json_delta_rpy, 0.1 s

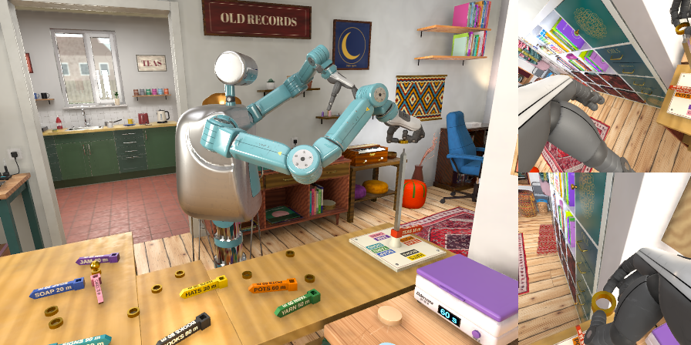R 644 -168 376, 14 52 -84, 97 -25 0, 17, tips 15 22 106, 18 63 108, 6 45 63. L 485 69 482, 0 0 -100, -100 0 0, 96, tips 15 12 123, 21 -106 124, 4 -106 125. Base. Camera 295 -1192 559, -12 96 -26, 99 12 -3

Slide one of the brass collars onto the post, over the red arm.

{"right": {"position": {"x": 1.0, "y": 0.4, "z": -0.9}, "grip": 0.15}}
